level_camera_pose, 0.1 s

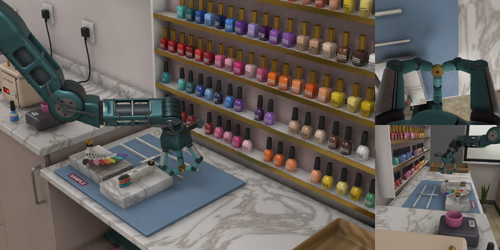R -18 812 1410, 17 98 4, 10 2 -99, 22, tips 0 -20 136, 17 10 136, -17 10 137. Base. Camera 1709, 0 43 91, 100 1 0
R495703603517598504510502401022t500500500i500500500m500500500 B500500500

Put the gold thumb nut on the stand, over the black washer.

R489702608522597508539498408007t500501499i498497499m502498498
